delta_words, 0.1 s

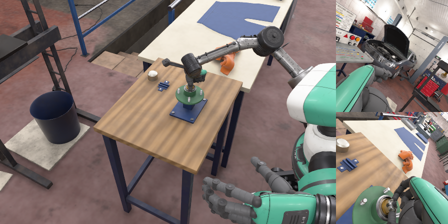R 91 785 924, -1 100 0, 31 0 95, 10, tips 13 29 107, 17 64 109, 7 45 63, -10 43 56, -22 42 51. L 114 439 274, -55 25 80, 84 17 52, 96, tips 15 12 123, 21 -106 124, 4 -106 125, -13 -107 122, -28 -104 102. Base. Camera 1763, -1 71 70, 100 1 0

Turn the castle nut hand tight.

R left 5 up 1 tipaway 0 close 10t501503499i500497499m500500500r500499500l500500500 L left 2 down 1 tipaway 0 B500500500
